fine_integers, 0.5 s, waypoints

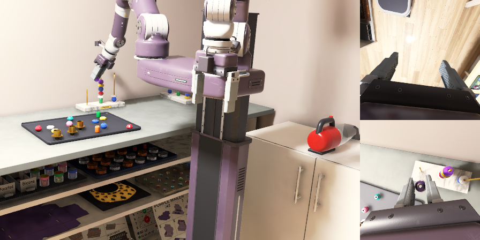R -37 -719 177, 20 -50 -84, -93 -36 -1, 27. L 323 364 309, 0 0 -100, 0 100 0, 94. Base. Camera 1077 1025 534, -67 -69 -26, -72 69 5
-3695,-71940,17748,22695,-15546,6677,2698,32342,36398,30892,-1,-31407,10,9400,0,0,0

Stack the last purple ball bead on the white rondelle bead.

-17774,-74470,21531,18638,-19282,5437,1708,32299,36390,30908,-1,-31406,18,9400,-1,0,-2
